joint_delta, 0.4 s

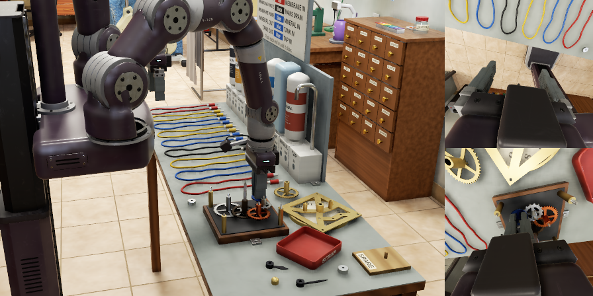R joints -20 44 33 87 0 17 22, 419 -58 69, -1 0 -100, -4 -100 0, 11. L joints 43 -6 41 121 0 24 -44, 238 356 235, 0 -1 -100, -1 -100 1, 94. Torso joints 782. Base. Camera -47 -1241 711, 27 88 -38, 96 -29 1

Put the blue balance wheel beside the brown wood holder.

R498414485553500548502489 L501499500501500500499500 B500500500
